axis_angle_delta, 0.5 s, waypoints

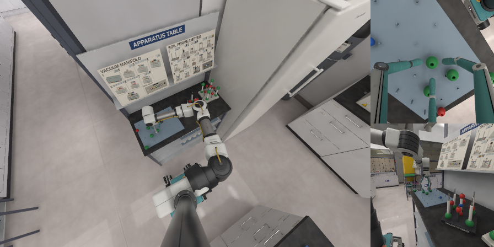R 563 0 66, 0 0 -100, -38 92 0, 51, tips 0 -31 199, 28 16 200, -28 16 199. Base. Camera 36 -33 1110, 39 -20 -90, -45 -89 0

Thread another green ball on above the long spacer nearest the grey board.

position: 0.0 0.0 -3.9; thumb: 0.0 0.0 0.0; index: 0.0 0.0 0.0; middle: 0.0 0.0 0.0
base: 0.0 0.0 0.0
